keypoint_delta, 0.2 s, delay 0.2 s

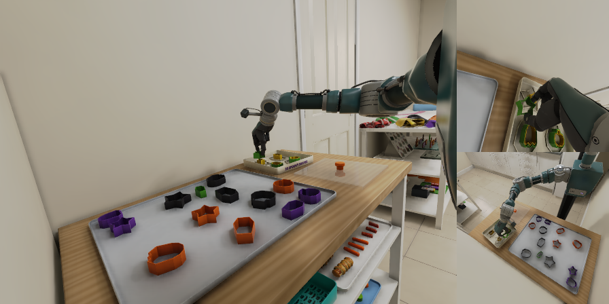R 111 207 897, 0 100 -1, -29 1 96, 14, tips 15 25 124, 16 64 125, 7 45 63, -10 42 56, -22 42 51. Base. Camera 1147, -3 21 98, 99 12 0

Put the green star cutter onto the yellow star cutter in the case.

R513502558494501518503500491t502513497i502489497m500500500r499501499l500500500 B500500500
